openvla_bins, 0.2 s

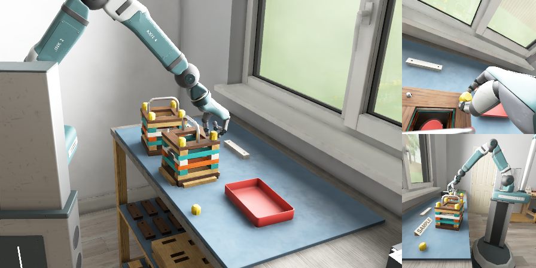R 43 -1 1410, -13 82 56, 99 13 4, 11, tips 16 28 124, 15 63 124, 7 44 72. Base. Camera 714, 3 -92 -38

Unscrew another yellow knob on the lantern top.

127 128 129 89 60 90 0 128 129 127 128 127 127 128 128 127 128 128 128
